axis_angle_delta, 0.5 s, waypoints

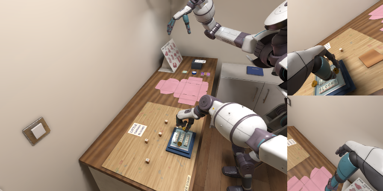R 619 -311 1375, 0 0 -100, 100 0 0, 119, tips 21 -14 152, 30 130 154, 6 130 155. L 572 222 939, 0 0 -100, -97 25 0, 0, tips 8 -44 153, 37 -70 155, 9 -54 88. Base. Camera 642 915 1644, 19 -81 -56, -98 -18 -8

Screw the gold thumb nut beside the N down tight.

right position: 0.0 0.0 0.0
left position: 0.0 0.0 0.0; gripper: 1.2; thumb: 0.8 1.0 0.0; index: -0.9 -1.0 0.0; middle: 0.0 0.0 0.0
base: 0.0 0.0 0.0
